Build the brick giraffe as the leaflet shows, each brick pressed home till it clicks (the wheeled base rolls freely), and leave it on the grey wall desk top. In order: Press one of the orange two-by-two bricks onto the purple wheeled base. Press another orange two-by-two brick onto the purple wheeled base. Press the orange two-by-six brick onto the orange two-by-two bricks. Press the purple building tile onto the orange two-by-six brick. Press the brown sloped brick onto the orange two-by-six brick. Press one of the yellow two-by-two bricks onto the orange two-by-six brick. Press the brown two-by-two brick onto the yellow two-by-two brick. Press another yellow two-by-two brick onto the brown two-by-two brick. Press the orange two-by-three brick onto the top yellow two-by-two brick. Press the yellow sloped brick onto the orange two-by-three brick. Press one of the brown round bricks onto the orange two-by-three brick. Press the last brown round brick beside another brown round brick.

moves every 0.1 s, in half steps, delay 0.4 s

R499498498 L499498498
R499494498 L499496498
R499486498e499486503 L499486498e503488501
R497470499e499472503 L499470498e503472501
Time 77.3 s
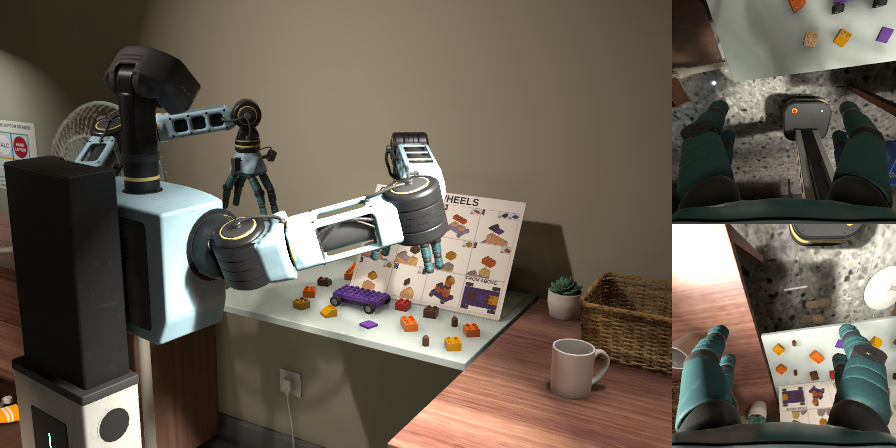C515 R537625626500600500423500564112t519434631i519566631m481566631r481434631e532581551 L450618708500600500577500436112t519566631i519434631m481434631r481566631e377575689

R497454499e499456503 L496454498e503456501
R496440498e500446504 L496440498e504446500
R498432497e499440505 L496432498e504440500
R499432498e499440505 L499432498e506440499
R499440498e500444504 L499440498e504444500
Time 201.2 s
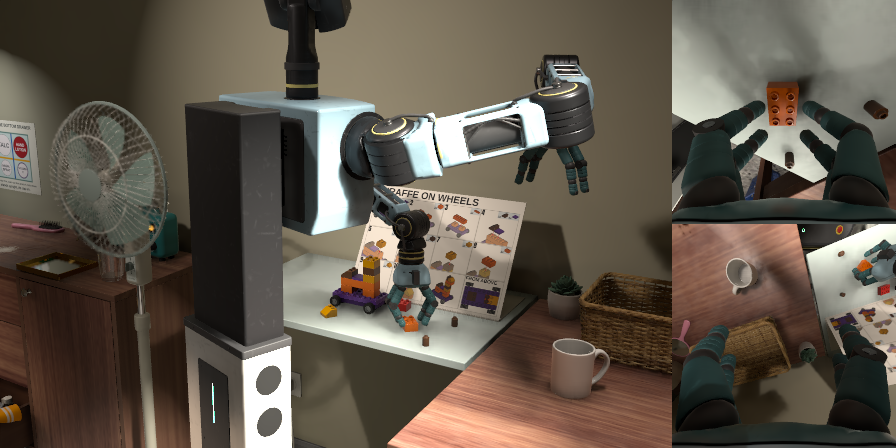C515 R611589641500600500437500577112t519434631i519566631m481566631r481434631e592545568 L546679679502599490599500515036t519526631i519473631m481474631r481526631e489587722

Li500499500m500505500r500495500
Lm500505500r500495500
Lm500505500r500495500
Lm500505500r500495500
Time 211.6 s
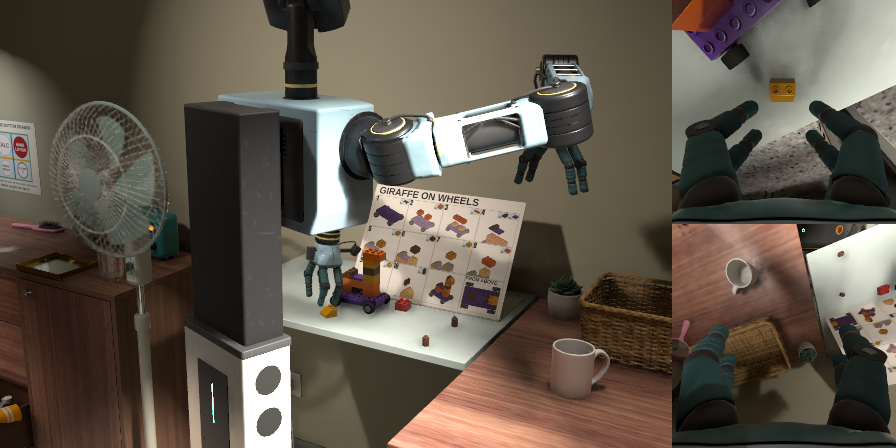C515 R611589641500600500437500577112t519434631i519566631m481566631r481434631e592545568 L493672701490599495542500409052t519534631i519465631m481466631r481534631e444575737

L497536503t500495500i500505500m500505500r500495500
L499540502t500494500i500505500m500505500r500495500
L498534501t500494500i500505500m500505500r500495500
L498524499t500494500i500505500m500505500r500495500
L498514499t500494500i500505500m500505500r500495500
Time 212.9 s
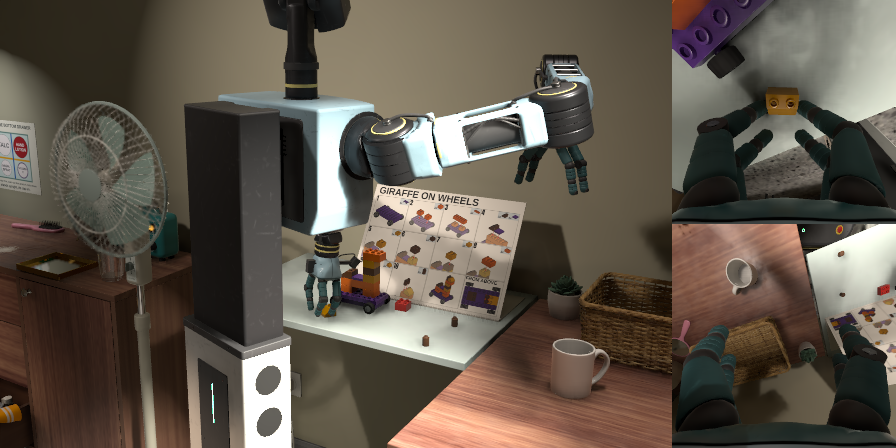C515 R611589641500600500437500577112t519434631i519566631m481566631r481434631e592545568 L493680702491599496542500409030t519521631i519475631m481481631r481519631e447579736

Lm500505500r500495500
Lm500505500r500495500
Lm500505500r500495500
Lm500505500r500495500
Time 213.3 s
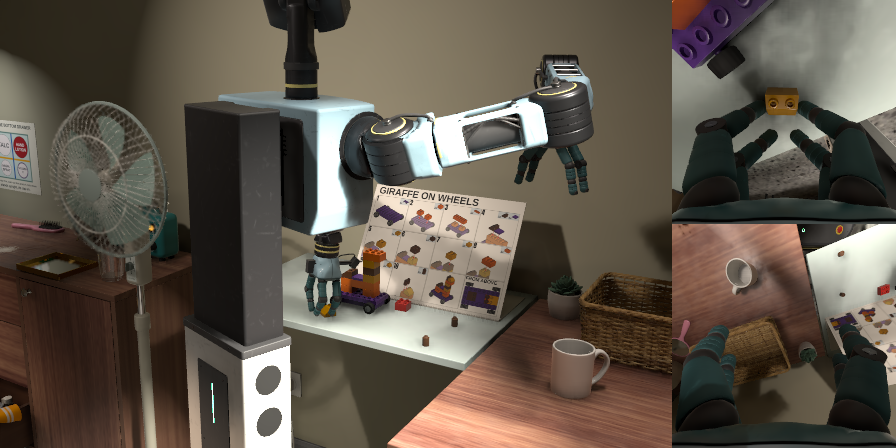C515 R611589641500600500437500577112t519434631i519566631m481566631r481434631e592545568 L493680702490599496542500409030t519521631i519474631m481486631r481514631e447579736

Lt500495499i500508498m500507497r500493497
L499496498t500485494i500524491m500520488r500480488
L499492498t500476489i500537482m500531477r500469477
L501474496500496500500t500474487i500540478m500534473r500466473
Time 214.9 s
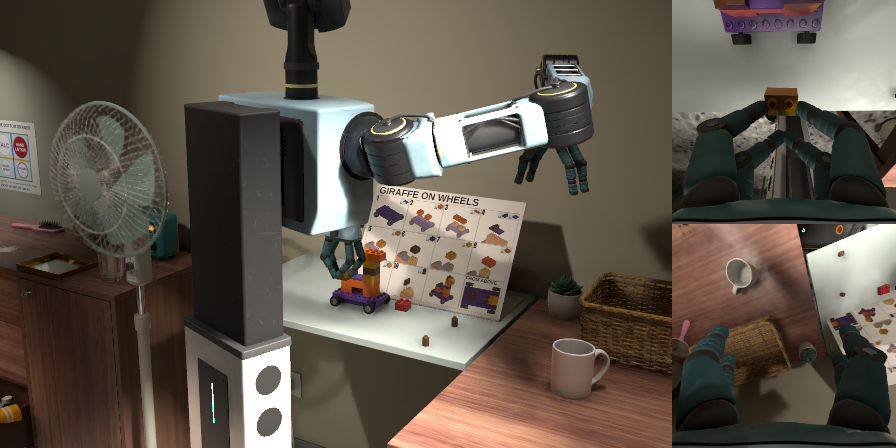C515 R611589641500600500437500577112t519434631i519566631m481566631r481434631e592545568 L506653693494599492587501451025t519518630i519477631m481495630r481505630e449572738

L557454525499402498500
L554458536499404498500
L551460546500404500500
L545466556500410500500e509484502
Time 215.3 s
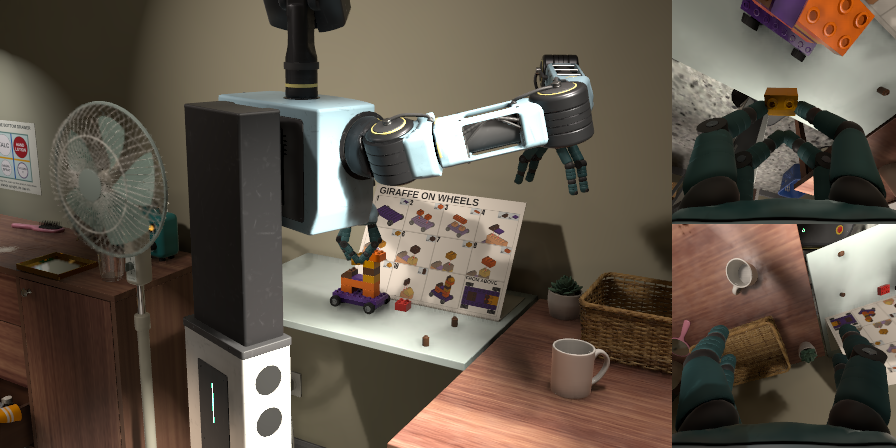C515 R611589641500600500437500577112t519434631i519566631m481566631r481434631e592545568 L517644693499600490600501503025t519517630i519477631m481495630r481505630e454570738

L539474562500416500500
L529484563500432500500
L517496558500448500500
L506504544502466499500
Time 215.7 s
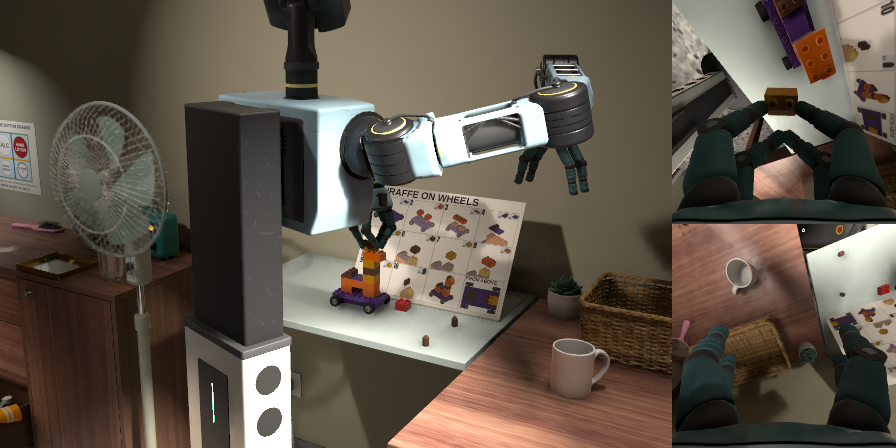C515 R611589641500600500437500577112t519434631i519566631m481566631r481434631e592545568 L526637699505599491584501555025t519517630i519477631m481495630r481505630e456569738

L501506527
L498506513
hold
hold
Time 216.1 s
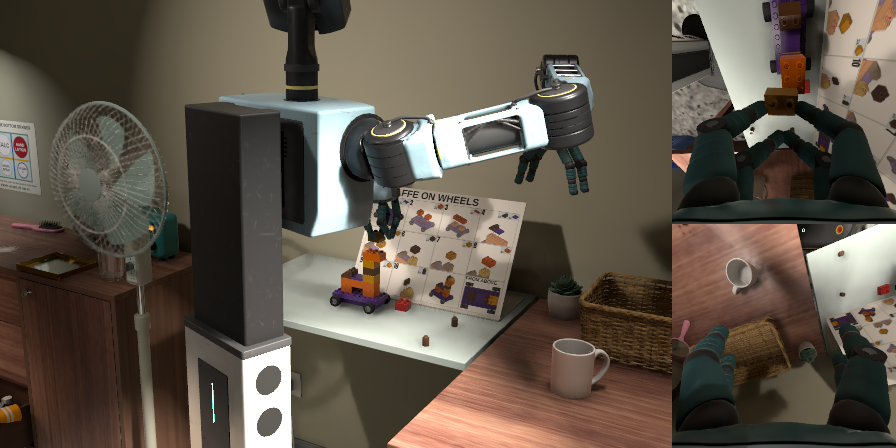C515 R611589641500600500437500577112t519434631i519566631m481566631r481434631e592546568 L531635709507599493558501582025t519517630i519477631m481495630r481505630e456567738

hold
Lt500476489
hold
L500500500
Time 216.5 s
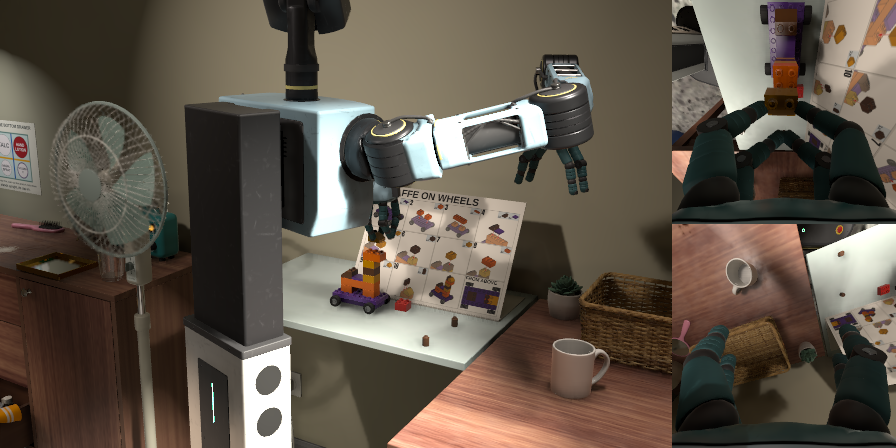C515 R611589641500600500437500577112t519434631i519566631m481566631r481434631e592546568 L531636712508600494553501585025t519517630i519477631m481495630r481505630e455568738

L501510504498500501500
L504520505496498501500
L503524503
L501520502
L500512500498500501500
L498506499
hold
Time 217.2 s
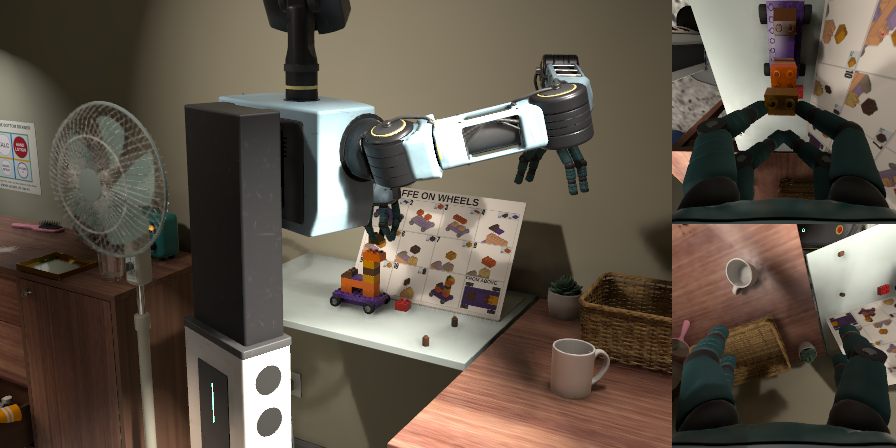C515 R611589641500600500437500577112t519434631i519566631m481566631r481434631e592546568 L532638713507599493553502585025t519517630i519477631m481495630r481505630e455568738

L498500499
hold
hold
L498506499502500501500
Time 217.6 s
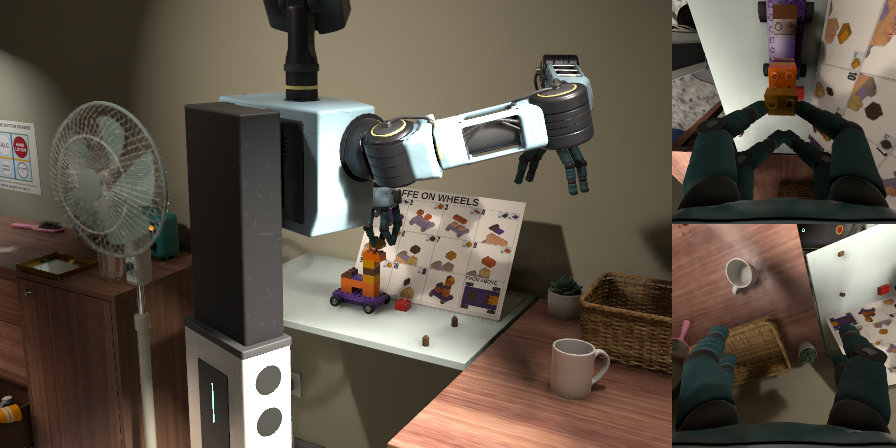C515 R611589641500600500437500577112t519434631i519566631m481566631r481434631e592546568 L532640713507599492553503585025t519517630i519477631m481495630r481505630e456569738

L498510499
L498514499
L498512499
L498510499
L498508499
L498510499
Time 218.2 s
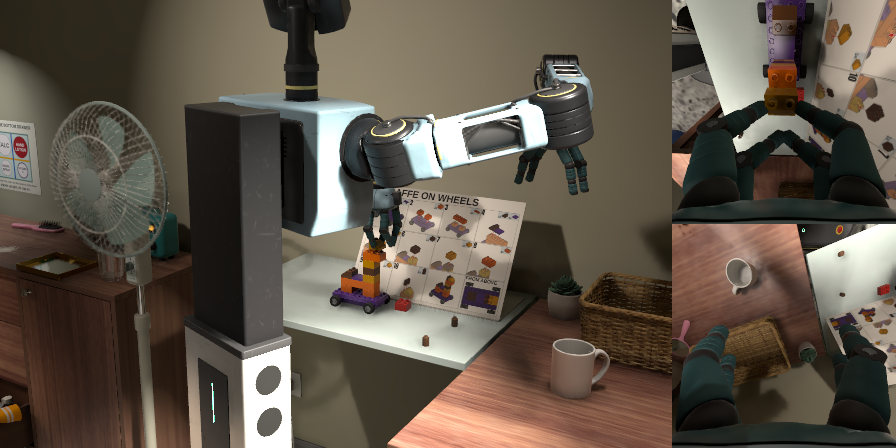C515 R611589641500600500437500577112t519434631i519566631m481566631r481434631e592546568 L532641713507600493553503585025t519517630i519477631m481495630r481505630e456570738

L498514499
L498520499t500477489i500540477
L498524499
hold
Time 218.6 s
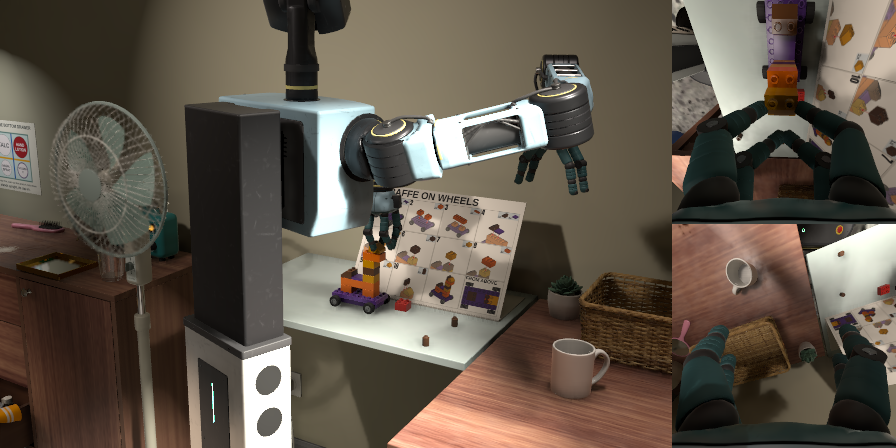C515 R611589641500600500437500577112t519434631i519566631m481566631r481434631e592546568 L532643713506600493553503585025t519517630i519477631m481495630r481505630e457570738

hold
L498508501t500475488i500539479
L498500501
L498498501
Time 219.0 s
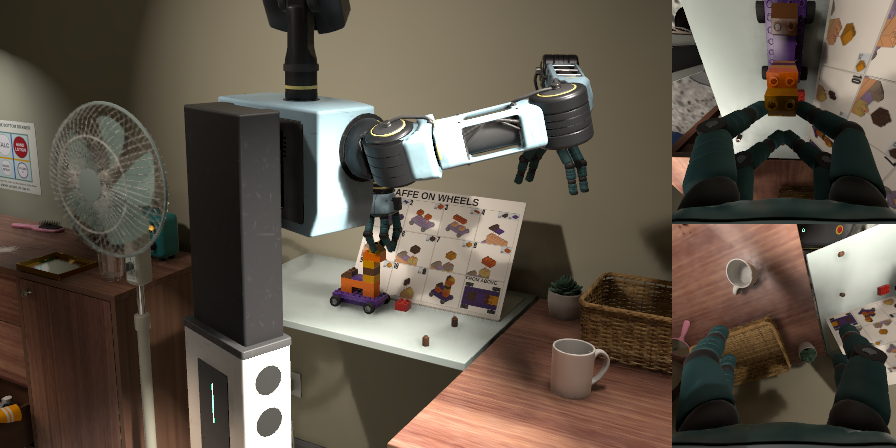C515 R611589641500600500437500577112t519434631i519566631m481566631r481434631e592546568 L532644712506600494553502585024t519518629i519477630m481495630r481505630e457571738

hold
hold
hold
Lt500476490i500536484
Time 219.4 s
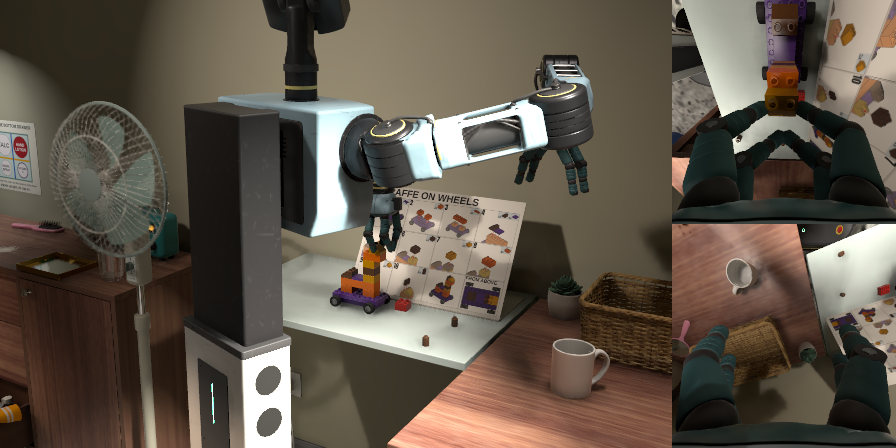C515 R611589641500600500437500577112t519434631i519566631m481566631r481434631e592546568 L532644712506600493553503585024t519518629i519477630m481495630r481505630e457571738

Lt500483493i500529487m500524484r500477485
Lt500499502i500515498m500505498r500495498
Lt500525506i500489504m500469507r500531507
Lt500538504i500466502m500452505r500548505
Lt500537500i500459500m500451502r500549502
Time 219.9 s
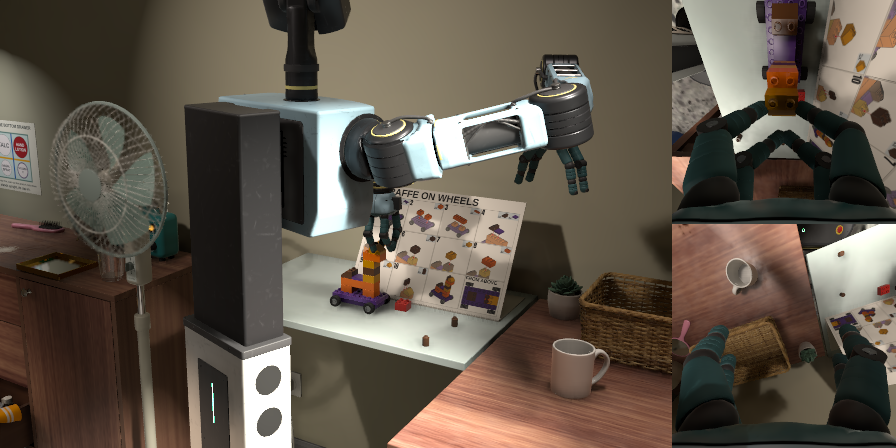C515 R611589641500600500437500577112t519434631i519566631m481566631r481434631e592546568 L532644713506600493553503585025t519518629i519477631m481495630r481505630e457571738

Lt499524496i500467497m500465496r500535496
Lt499514496i500482496m500477494r500523494
Li500492498m500487496r500513496
Lt500502499i500500499m500496498r500504498
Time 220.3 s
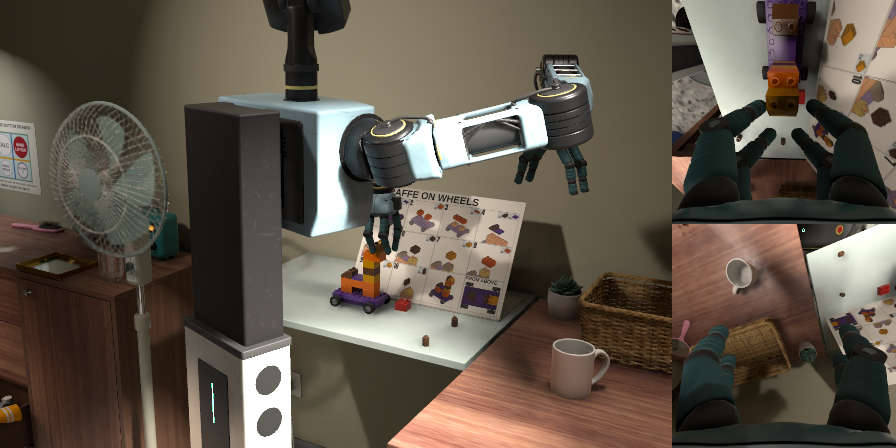C515 R611589641500600500437500577112t519434631i519566631m481566631r481434631e592546568 L532644713506600493553503585055t519539635i519468634m481474636r481526636e457571738

L499496498t500488500i500511500m500510499r500490499
L499492496
L507492479500502500500t500489500i500511500m500511500r500489500
L518496453500504500500t500489500i500510500m500511500r500489500
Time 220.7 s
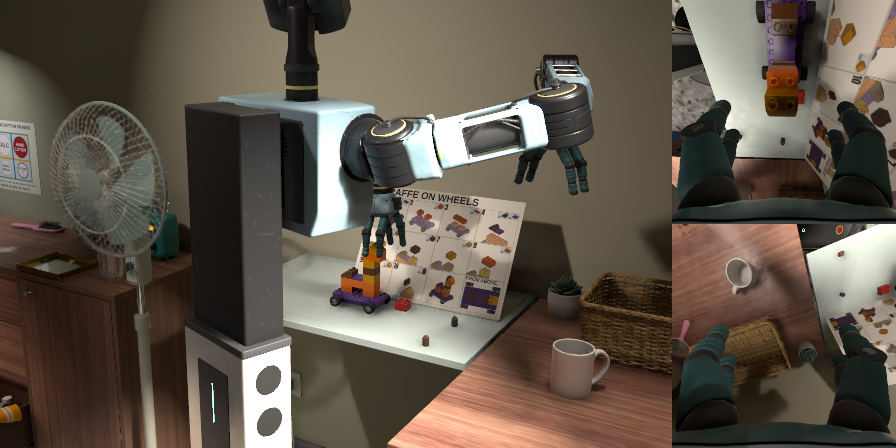C515 R611589641500600500437500577112t519434631i519566631m481566631r481434631e592546568 L532644713506600493553503585112t518565631i519436631m481437632r481563632e457571738

L530514423501508498500t500489496i500510499m500512496r500489497
L541538398501508498500t500489491i500510494m500511491r500489492e580520483
L548558384501510498500t500484483i500511488m500515484r500486485
L550572377501510498500t500486484i500516482m500515484r500485483
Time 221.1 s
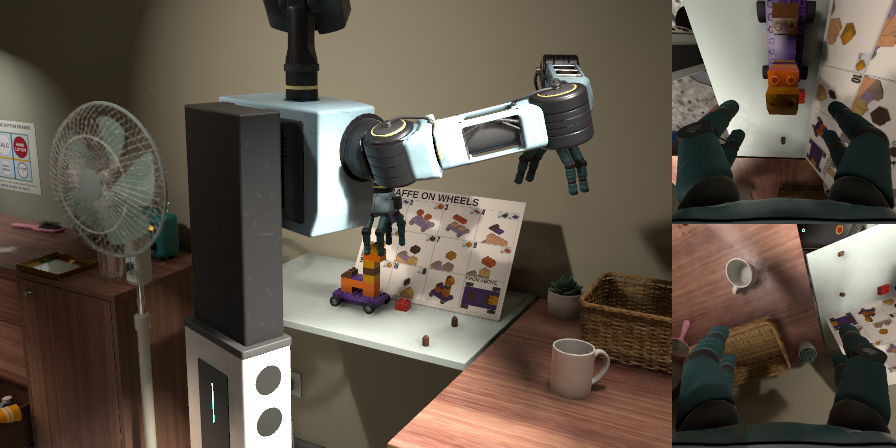C515 R611589641500600500437500577112t519434631i519566631m481566631r481434631e592546568 L532643712506600493553503585091t518553631i519446632m481447631r481553631e457571738

L547578376501510498500t500489488i500514485m500512487r500487486
L547582376501508498500t500492493i500511488m500509491r500491490
L546584378499508498500t500497497i500508493m500503496r500493494
L546586378499508496500t500497498i500502497m500502497r500498497
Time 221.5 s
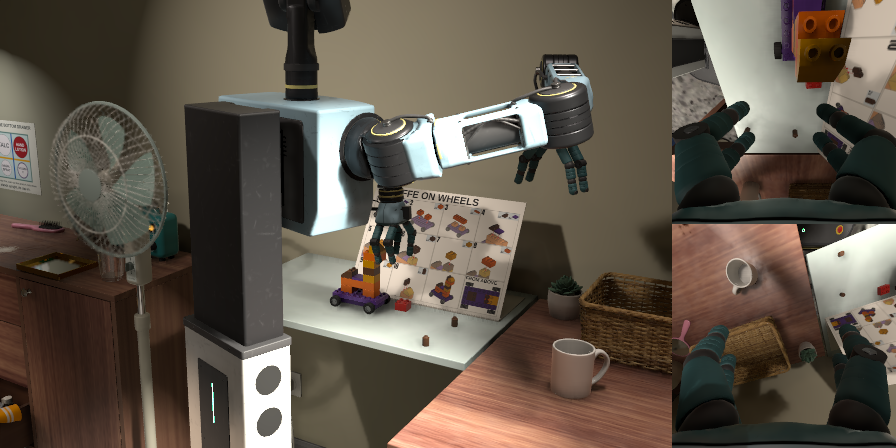C515 R611589641500600500437500577112t519434631i519566631m481566631r481434631e592546568 L538648698507600493556502583062t518537622i519459627m481461624r481539625e468574735

L544580385501508496500i500503498m500503499r500498499
L540572395501506496500t500498499m500503499r500498499
L533554411t500499500i500500499m500501500r500499500
L526538430i500501500m500501500r500499500
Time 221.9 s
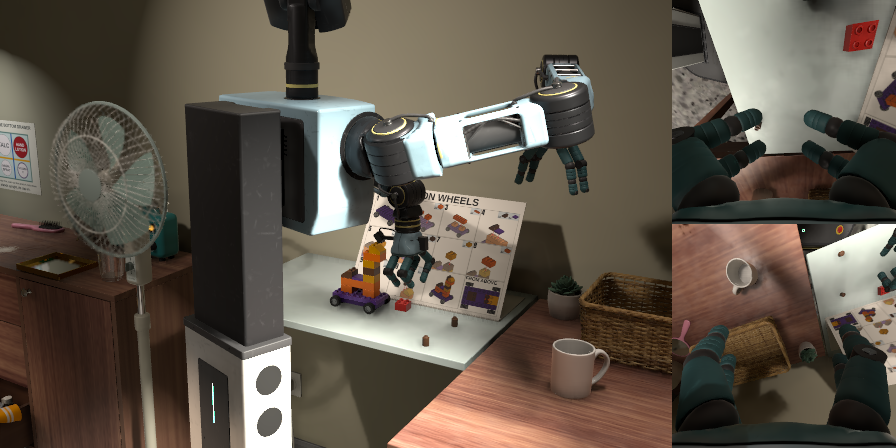C515 R611589641500600500437500577112t519434631i519566631m481566631r481434631e592545568 L546661678506600494561501580034t518525610i519474611m481474610r481525610e485583726

L517524451499502498500
L511514472
hold
hold
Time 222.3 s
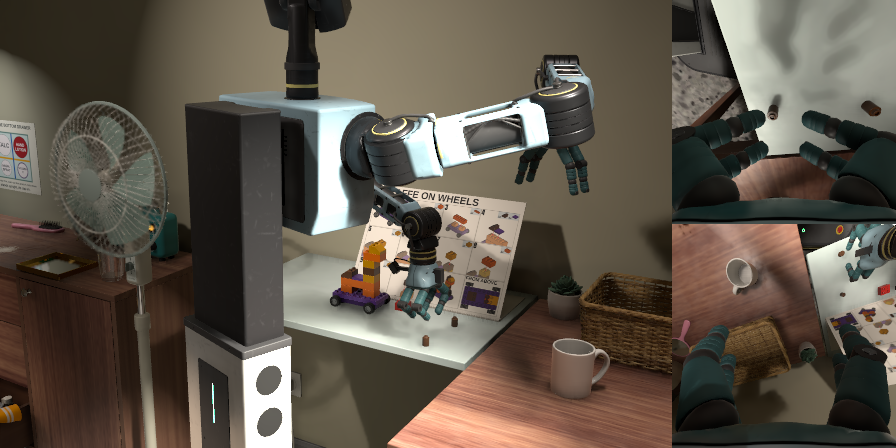C515 R611589641500600500437500577112t519434631i519566631m481566631r481434631e592545568 L553673661507600494564500577031t518523609i519476609m481477609r481523609e496592713

hold
L499510498499500498500t500498500i500503500m500503500r500498500
L499522498499498498500t500495500i500505500m500505500r500495500
L499530498i500505500m500505500
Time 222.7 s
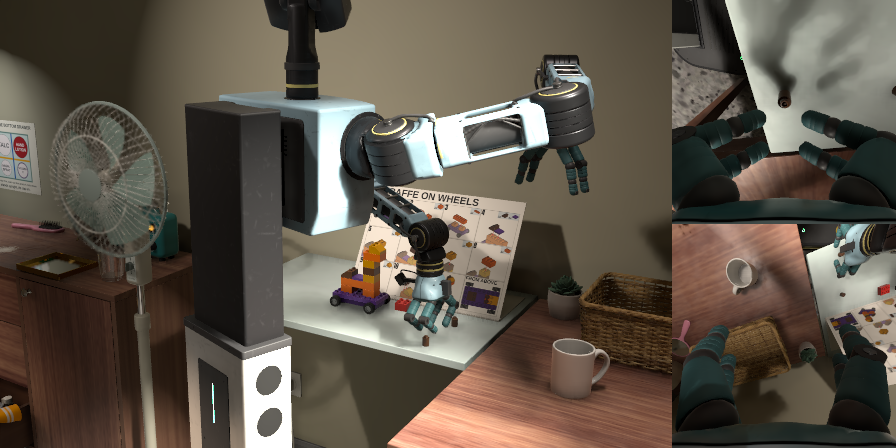C515 R611589641500600500437500577112t519434631i519566631m481566631r481434631e592545568 L555676654507600494564500577030t518523609i519477609m481477609r481523609e500594707

L498530499t500495500i500505500m500505500r500495500
L498522501499500498500t500495500i500505500m500505500r500495500
L498514501t500495500i500505500m500505500r500495500
Lt500495500i500505500m500505500r500495500
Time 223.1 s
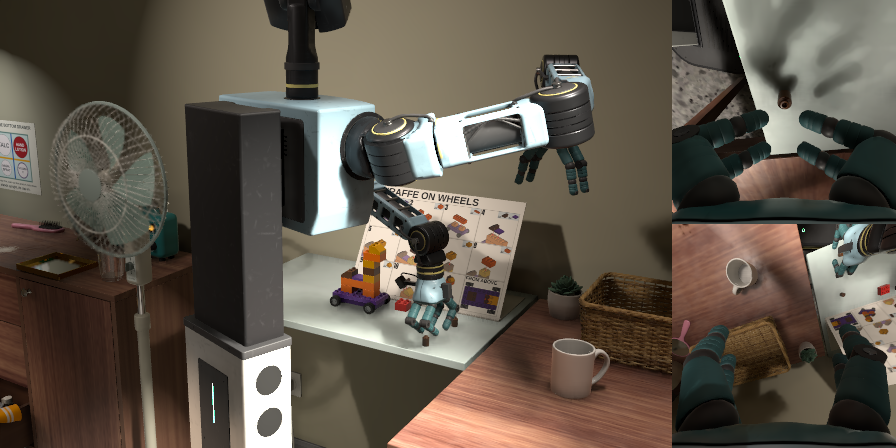C515 R611589641500600500437500577112t519434631i519566631m481566631r481434631e592545568 L556679654508599494564500577024t518520609i519480609m481480609r481520609e500595707

Lt500495500i500505500m500505500r500495500
L498500501t500495500i500505500m500505500r500495500
Lt500495500i500505500m500505500r500495500
Lt501500500i500501500m500505500r500495500
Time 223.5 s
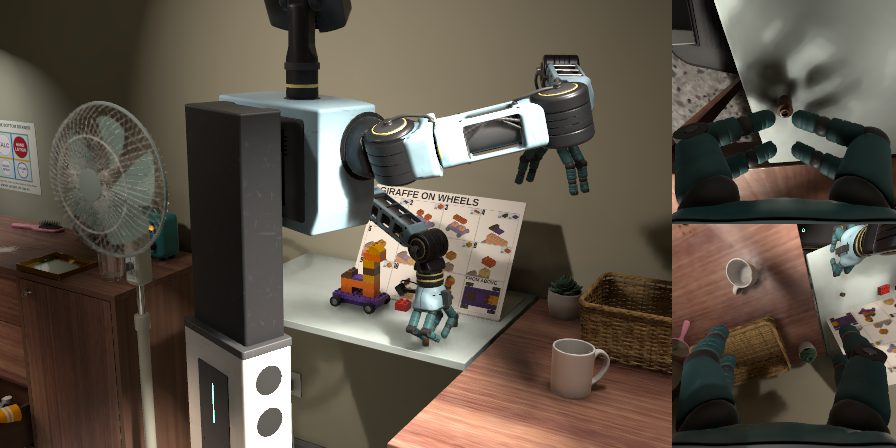C515 R611589641500600500437500577112t519434631i519566631m481566631r481434631e592545568 L556682654508599493564500577012t518514609i519485609m481486609r481515609e499597705

Lt500500499m500505500r500495500
Lt500498499i500502498m500501499r500500499
Lt500496498i500505497m500502497r500498498
Lt500494497i500508495m500505495r500495496
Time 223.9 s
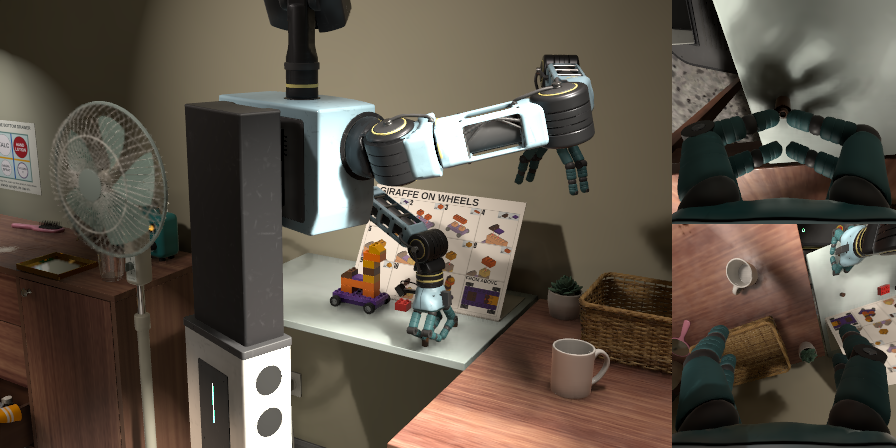C515 R611589641500600500437500577112t519434631i519566631m481566631r481434631e592545568 L556682654508599493564500577005t518510610i519488610m481492609r481509609e499597705

Lt500494496i500510494m500507495r500493495
Li500510493
Lr500495496
Lm500505496
hold
L498496501
L498492501
L495474504
L491448511e500470527
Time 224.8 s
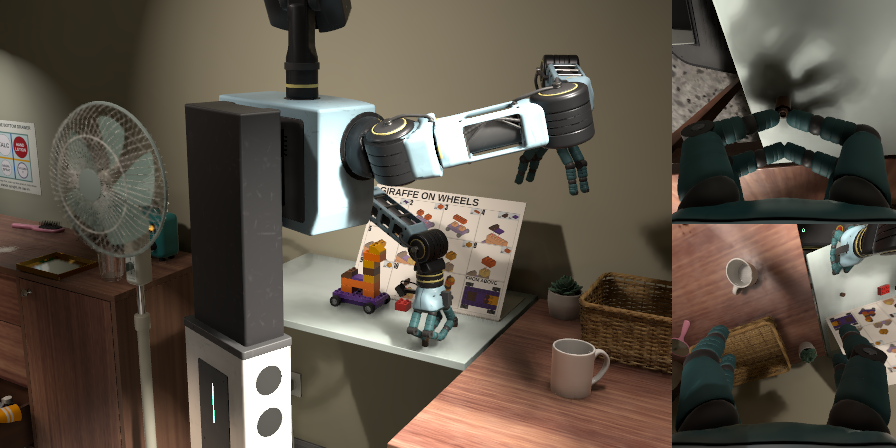C515 R611589641500600500437500577112t519434631i519566631m481566631r481434631e592545568 L556682654508599493564500577005t519510610i519488610m481495608r481506608e499597705

L481422528500498500500
L469404553500496500500
L457396575500494500500
L448396594500494500500
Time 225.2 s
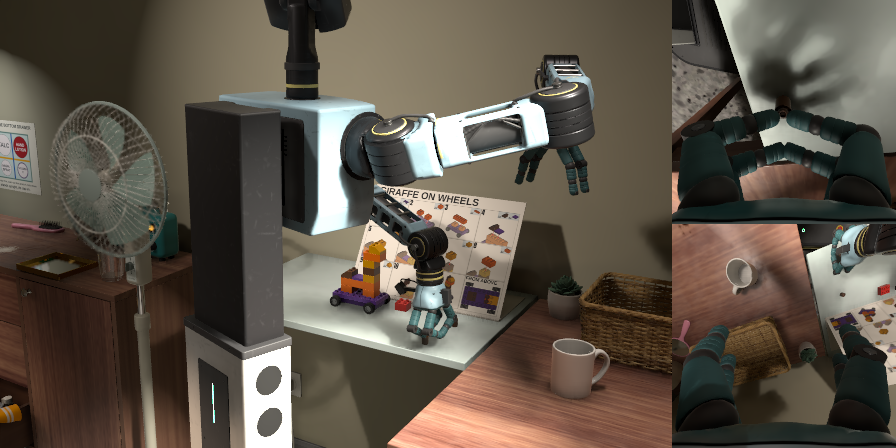C515 R611589641500600500437500577112t519434631i519566631m481566631r481434631e592545568 L556680654508599493564500577005t519510610i519488610m481495608r481506608e499597706

L441400605501494502500
L437406612501494502500
L435410615501494502500
L434416617501494502500e393440560
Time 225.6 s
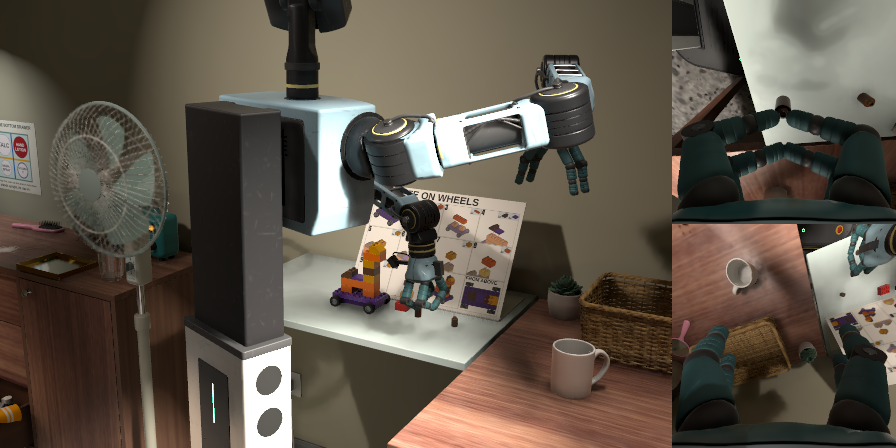C515 R611589641500600500437500577112t519434631i519566631m481566631r481434631e592545568 L551665663510599494562499579005t519510610i519488610m481495608r481506608e495589716

L433420619501492502500e385444550
L431424622501492502500e382448538
L434432617e385456527
L439442611501494502500e394464516
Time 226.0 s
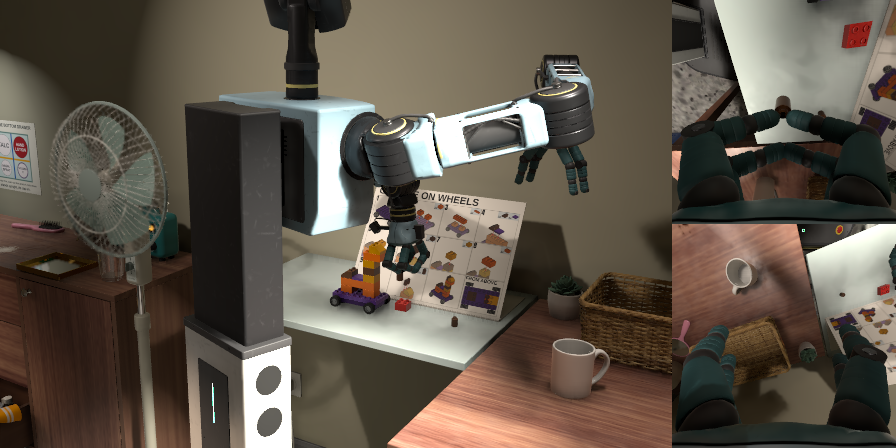C515 R611589641500600500437500577112t519434631i519566631m481566631r481434631e592545568 L542650681510599494559499581005t519510610i519488610m481495608r481506608e481579730

L446460595e412476507
L457480575501496502500e436484502
L471496550501496502500
L483504528
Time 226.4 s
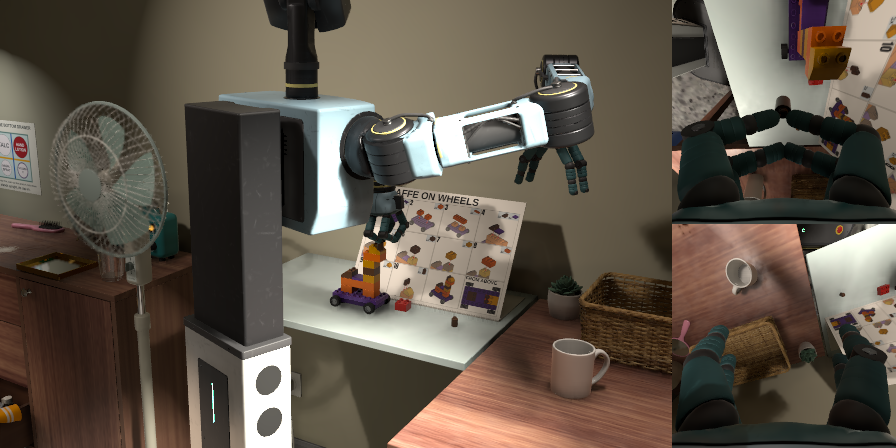C515 R611589641500600500437500577112t519434631i519566631m481566631r481434631e592545568 L532638700510599494556499583005t519510610i519488610m481495608r481506608e461570737

L493506512
L497504503
hold
hold
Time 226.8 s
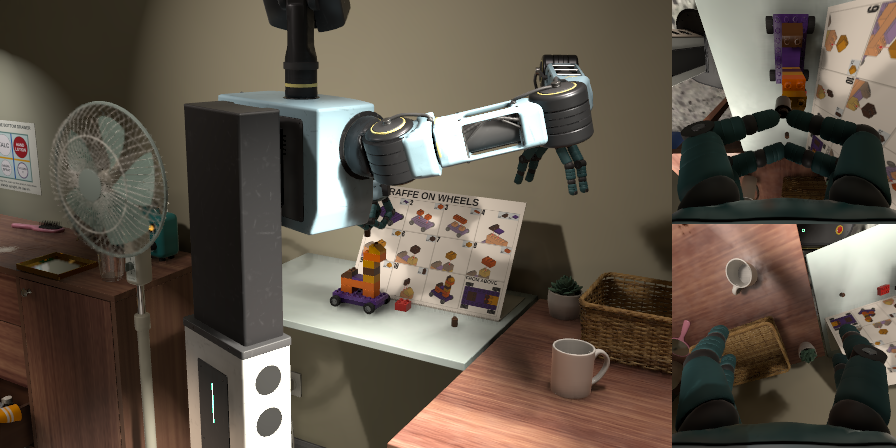C515 R611589641500600500437500577112t519434631i519566631m481566631r481434631e592545568 L526635712510599494554499584005t519510610i519488610m481495608r481506608e449567738

hold
L500510500
L502520501498502499500
L504524501
L502520499
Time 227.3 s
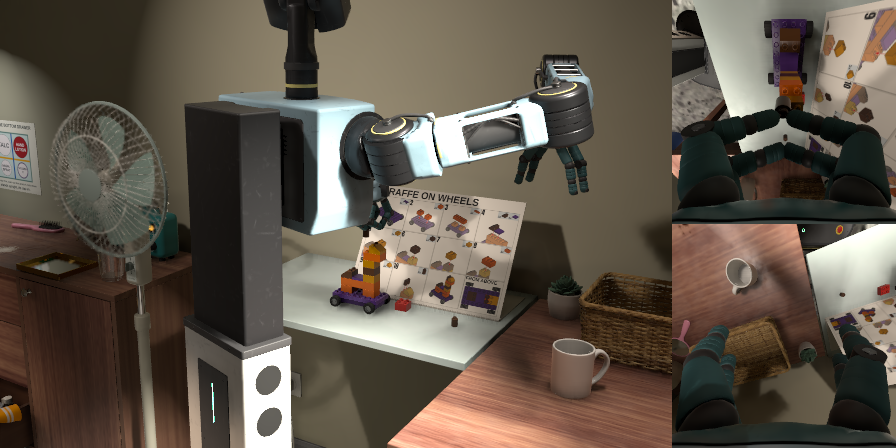C515 R611589641500600500437500577112t519434631i519566631m481566631r481434631e592545568 L525636713509599495553499585005t519510610i519488610m481495608r481506608e448567738

L499512498
hold
L498502499
hold
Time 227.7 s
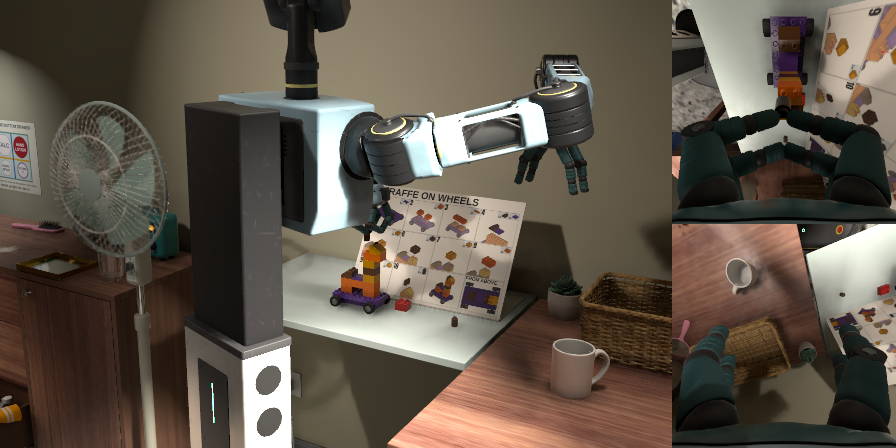C515 R611589641500600500437500577112t519434631i519566631m481566631r481434631e592545568 L526639713510599494554500584005t519510610i519488610m481495608r481506608e448568738

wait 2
L498502501
L498506499
L498512499
L498516499
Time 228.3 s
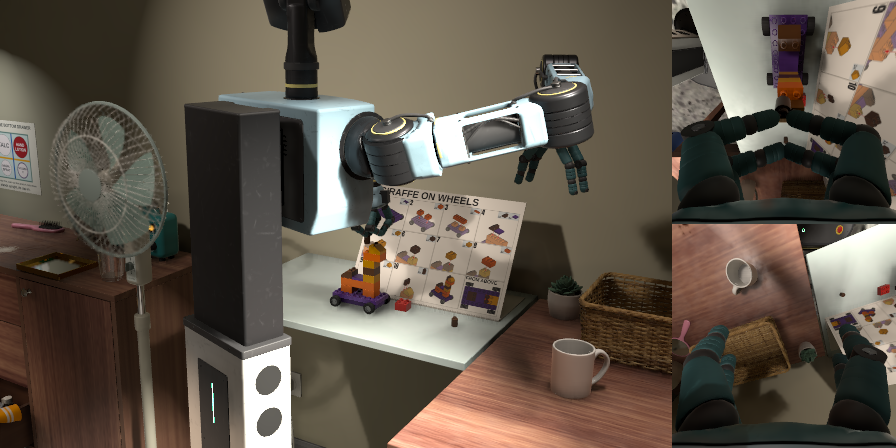C515 R611589641500600500437500577112t519434631i519566631m481566631r481434631e592545568 L526640713510599494554500584005t519510610i519488610m481495608r481506608e449569738

L499518498
L499514498
L499512498
L499510498
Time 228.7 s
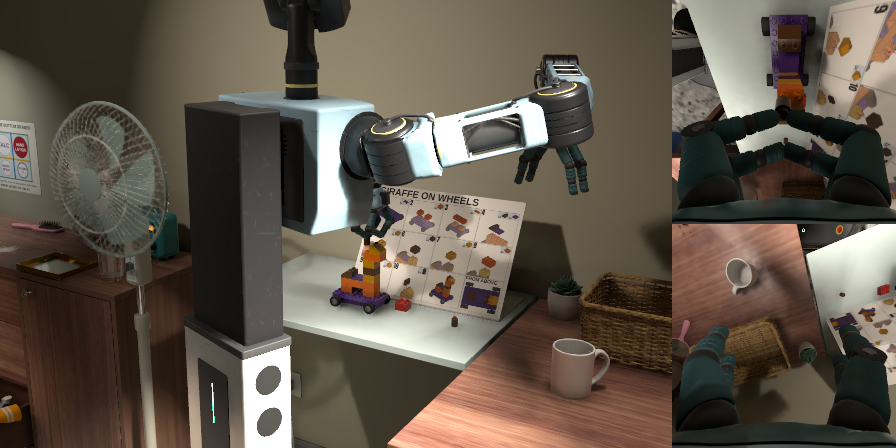C515 R611589641500600500437500577112t519434631i519566631m481566631r481434631e592545568 L526641713510599494554500584005t519510610i519488610m481495608r481506608e449569738

L499508498
L499506498
L498506499
L498504499
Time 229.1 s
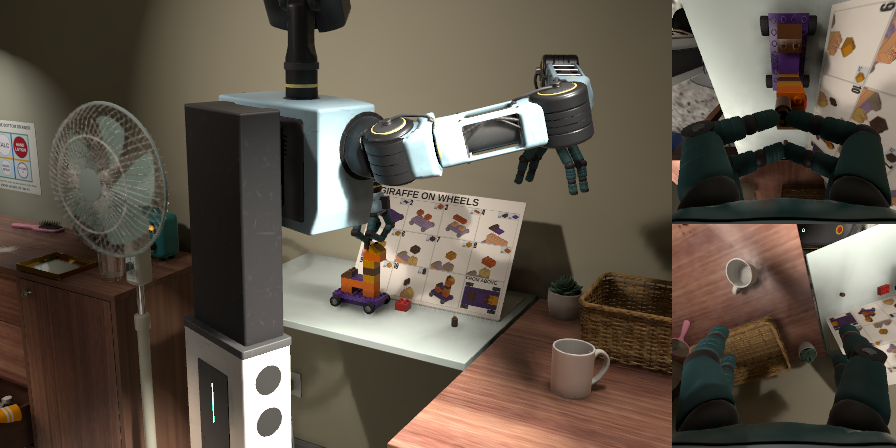C515 R611589641500600500437500577112t519434631i519566631m481566631r481434631e592545568 L526644713510599494554500584005t519510610i519488610m481495608r481506608e449570738

hold
hold
L498500499i500509494
L498496499t500497498i500504497m500502498r500498498
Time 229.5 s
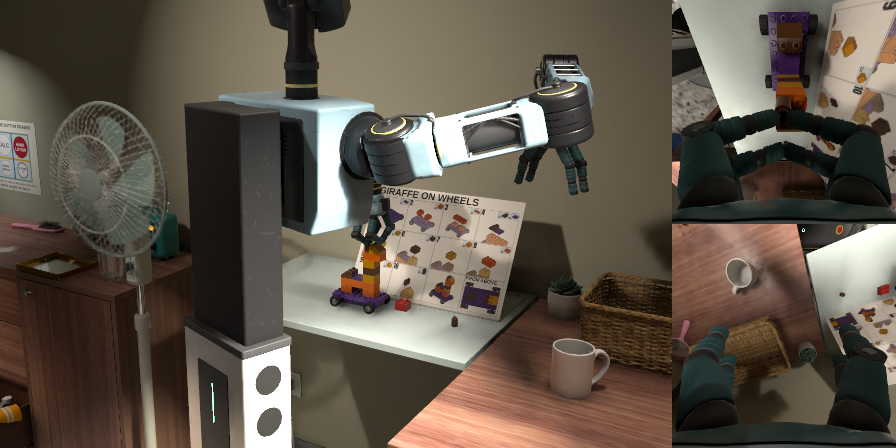C515 R611589641500600500437500577112t519434631i519566631m481566631r481434631e592545568 L526645713510599494554500584005t519510609i519488610m481495608r481506608e450571738

L498494499t500501500i500499500m500499500r500501500
L499490498t500503500i500497500m500497500r500503500
L498488499t500505500i500495500m500496500r500504500
L498490499i500497500m500494500r500505500
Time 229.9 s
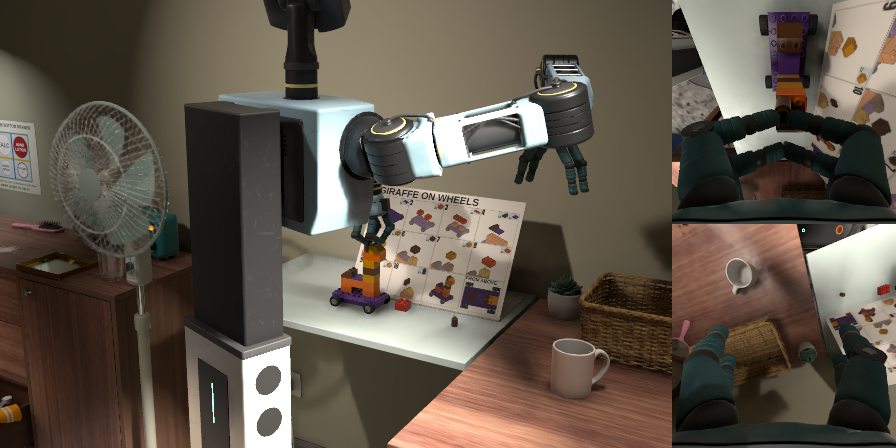C515 R611589641500600500437500577112t519434631i519566631m481566631r481434631e592545568 L526645713510599494554500584005t519510609i519488610m481495608r481506608e450571738

Lt500502500i500500499r500505501
L498496499m500496501
hold
hold
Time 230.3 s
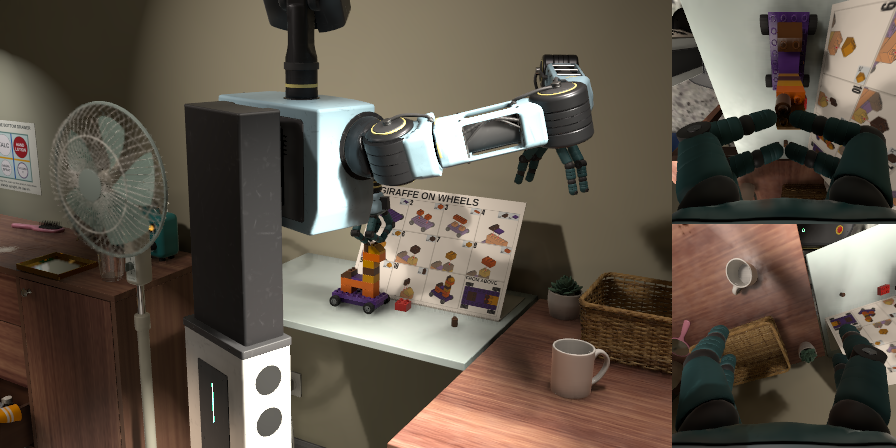C515 R611589641500600500437500577112t519434631i519566631m481566631r481434631e592545568 L526644713510599494554500584012t519513609i519485610m481491608r481509608e449570738

hold
Lt500495500i500505500m500505501r500495501
hold
Lt500495500i500505500m500505500r500495500
Lt500495500i500505500m500505500r500495500
Lt500495500i500505500m500505500r500495500
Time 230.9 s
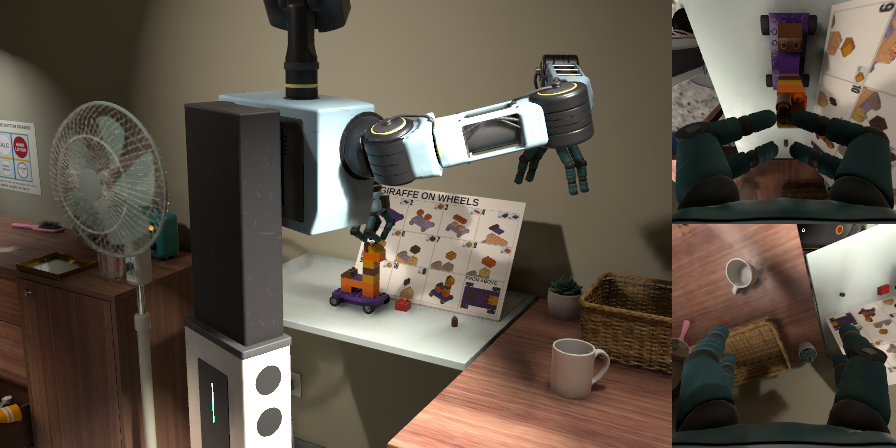C515 R611589641500600500437500577112t519434631i519566631m481566631r481434631e592545568 L526643713510599494554500584012t519514609i519486609m481487609r481513609e449570738

Lt500499499i500501499m500501499r500499499
L498502499t500498498i500503498m500504497r500496497
L498506499t500498498i500503498m500504497r500496497
L498510499t500497498i500505497m500505497r500495497
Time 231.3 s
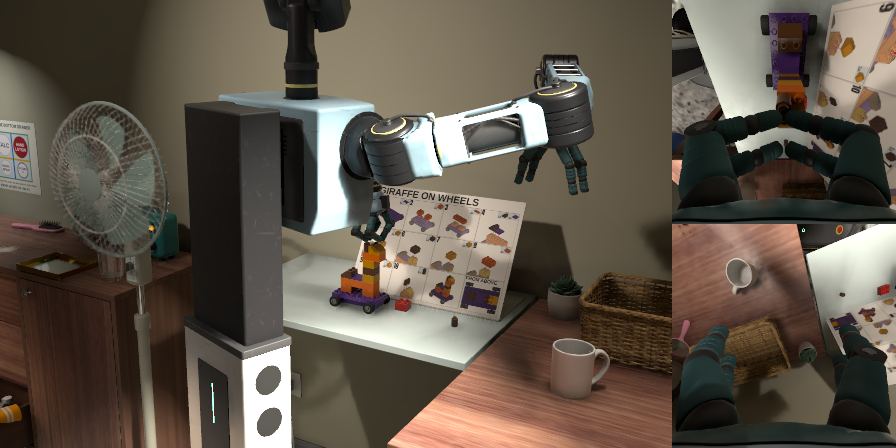C515 R611589641500600500437500577112t519434631i519566631m481566631r481434631e592545568 L526643713510599494554500584001t519508610i519491609m481492609r481508609e449570738

L499514498t500498499i500503498m500503498r500497498
L499516498t500497499i500504498m500504498r500496498
L498514499t500496497i500506496m500507495r500493495
L498510499t500495498i500508496m500509494r500492494
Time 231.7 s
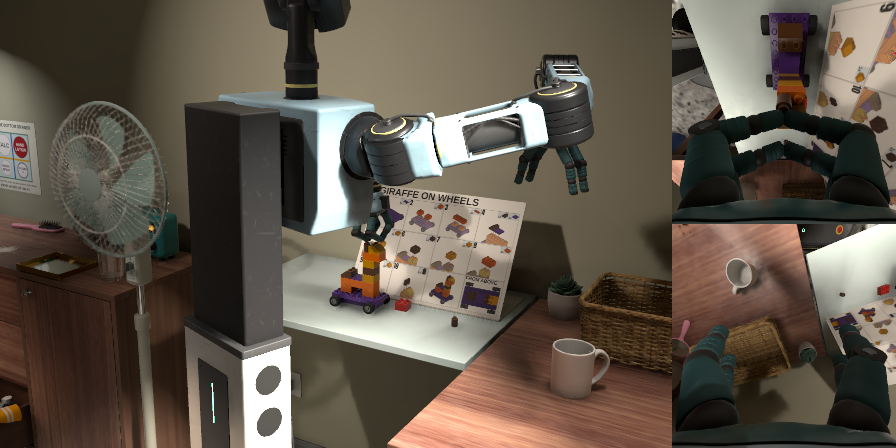C515 R611589641500600500437500577112t519434631i519566631m481566631r481434631e592545568 L526644713510599494554500584000t519506609i519493609m481494609r481506609e449570738

L498500499i500507496r500492494
L498490501m500508494
L498488499t500496498
L498490499
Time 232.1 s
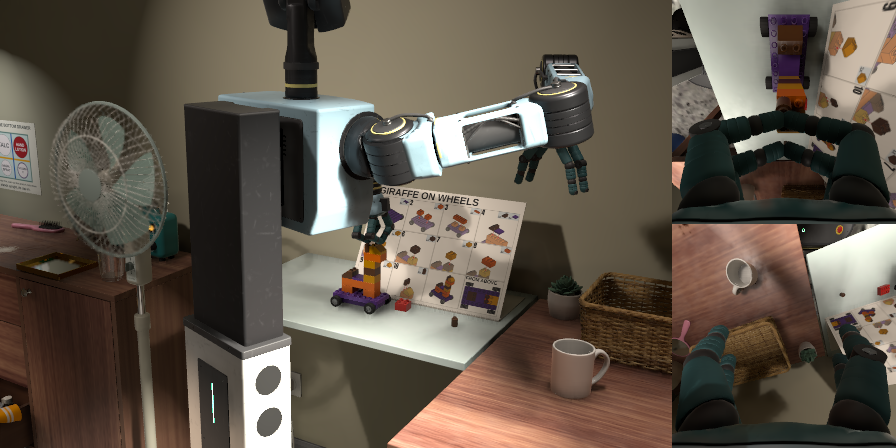C515 R611589641500600500437500577112t519434631i519566631m481566631r481434631e592545568 L526645713510599494554500584000t519505607i519494607m481494609r481506609e449571738

hold
hold
hold
hold
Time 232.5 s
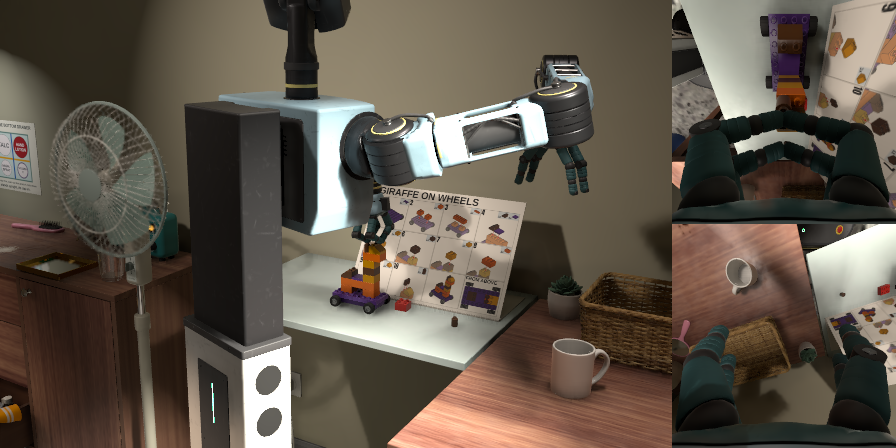C515 R611589641500600500437500577112t519434631i519566631m481566631r481434631e592545568 L526644713509599494554500584000t519505608i519494608m481495609r481506609e449571738

L498496501t500498497i500505496m500505495r500494495
L498492501t500506500i500497499m500496498r500503498
L499488498t500514501i500486501m500485500r500515500
L499484498t500517501i500482501m500482501r500518501
L499484498i500486501
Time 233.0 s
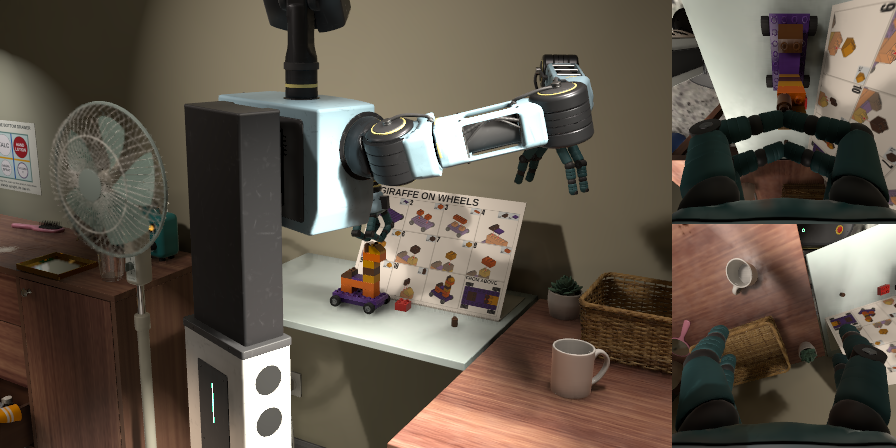C515 R611589641500600500437500577112t519434631i519566631m481566631r481434631e592545568 L526643713510599494554500584000t519505608i519494608m481495609r481506609e449570738

L501482496
L519480486500504500500m500497500r500503500
L540480472500510500500m500500499r500501500
L570504455500518500500m500501500r500499500
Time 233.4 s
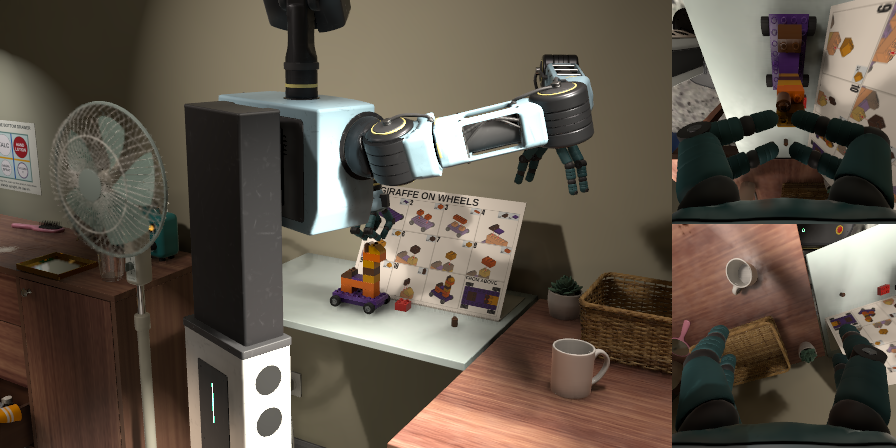C515 R611589641500600500437500577112t519434631i519566631m481566631r481434631e592545568 L526642713510599494554500584017t519517609i519484609m481484609r481516609e449570738

L592536442500524500500r500499500e615518487
L602566435500526500500
L605584432502526499500
L603594433502526499500
